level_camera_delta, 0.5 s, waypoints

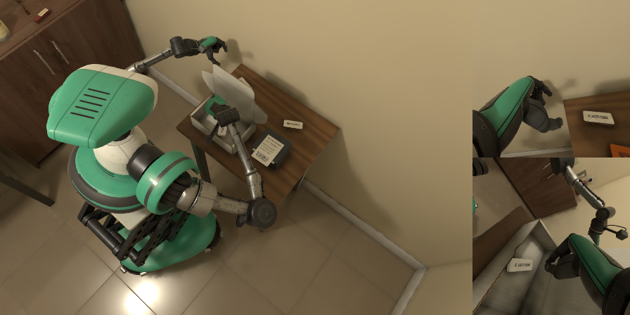R -67 1107 670, 27 90 33, -77 -1 64, 0, tips 15 40 124, 17 51 125, 7 44 69, -10 41 61, -21 40 55. L -68 1107 957, 51 86 -4, -44 22 -87, 36, tips 15 -12 125, 15 -82 125, 6 -44 74, -10 -40 66, -21 -39 60. Base. Camera 1998, 0 92 40, 100 0 0

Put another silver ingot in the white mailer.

R500500500t500502498i500498499m500500500r500501499l500500500 L567533455491540521501t500500500i500500500m500500500r500500500l500501500 B500500500
